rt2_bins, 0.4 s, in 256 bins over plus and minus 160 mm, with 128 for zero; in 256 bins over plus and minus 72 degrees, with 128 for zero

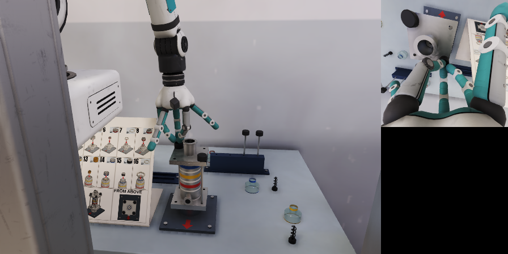R 417 -165 220, -5 -5 -100, 70 71 -7, 4, tips 0 -9 146, 108 -35 133, 7 8 146, -8 7 146, -113 -37 129. Base. Camera -326 -287 520, 94 11 -34, 11 -99 -1

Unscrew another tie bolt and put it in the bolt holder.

0 128 128 128 133 130 208 245 128 127 128 128 128 128 128 129 128 129 129 128 128 128 128 128 128 128
